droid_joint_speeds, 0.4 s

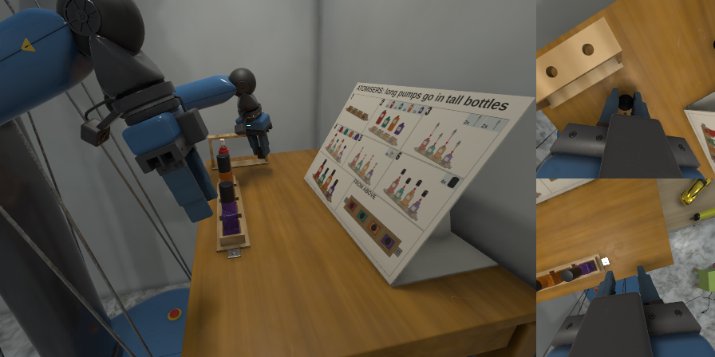R joints 7 -31 142 0 -93 0, 300 -243 153, 30 -4 -95, -12 -99 0, 41. L joints -8 -5 106 -16 -91 56, 450 227 69, 21 25 -95, 76 -65 0, 26. Torso joints 709. Base. Camera 341 -562 315, 14 91 -40, 98 -18 -5

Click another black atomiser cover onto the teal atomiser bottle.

[0.00, 0.00, 0.00, 0.00, 0.00, 0.00, 0.57, -0.41, -0.21, 0.68, 0.14, -0.32, -0.66, 0.99, 0.000, 0.000, 0.000, 0.000]
